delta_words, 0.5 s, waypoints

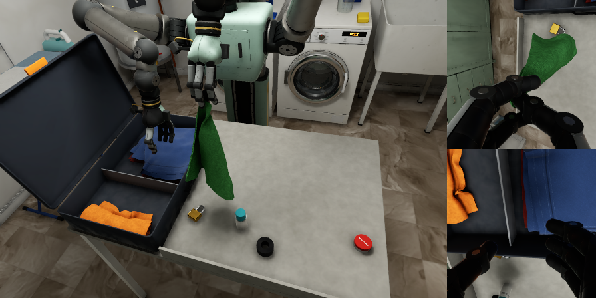R -294 649 711, -6 98 -18, 32 19 93, 56, tips 0 -38 145, 23 36 147, 0 36 147, -23 36 146. L -87 390 574, -16 89 -43, 32 46 83, 0, tips 0 -1 141, 23 11 140, 0 -16 149, -23 10 141. Base. Camera 853, -7 70 71, 99 10 0

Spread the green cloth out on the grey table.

R right 0t500500500i500500500m500500500r500500500 L right 44 up 1 away 61 tipaway 3 ccw 2 tipright 1t500484488i500500501m500523491r500500499 B500500500
